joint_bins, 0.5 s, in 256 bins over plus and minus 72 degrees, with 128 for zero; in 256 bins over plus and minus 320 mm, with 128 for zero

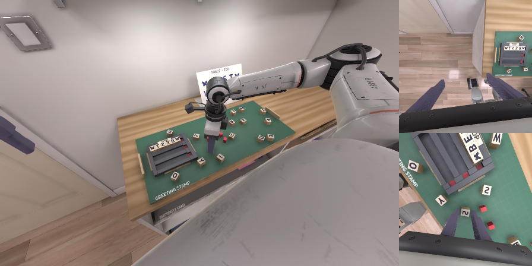R joints 98 64 -110 120 -93 77 12, 385 -285 37, 0 0 -100, 68 -73 0, 36. L joints 124 41 -98 94 -63 102 -125, 440 199 297, 0 0 -100, 0 -100 0, 128. Torso joints 324. Base. Camera 135 -46 492, 55 -39 -74, -58 -82 0

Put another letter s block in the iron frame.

125 128 129 127 126 127 128 42 127 128 128 129 127 127 128 255 130 128 128 128
